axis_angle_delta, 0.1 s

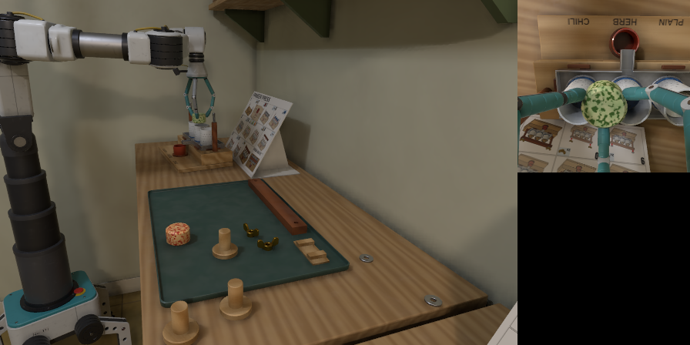R 613 -128 190, 0 0 -100, 67 74 0, 49, tips 0 -30 199, 27 16 199, -27 16 199. Base. Camera -89 -1382 426, 60 74 -32, 78 -63 1

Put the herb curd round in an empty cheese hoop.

position: 3.0 3.5 -1.1; rotation: 0.39 -0.87 -0.30 0.7; gripper: 3.5; thumb: 0.0 1.0 -0.2; index: -1.4 -0.8 -0.3; middle: 1.4 -0.8 -0.3
base: 0.0 0.0 0.0
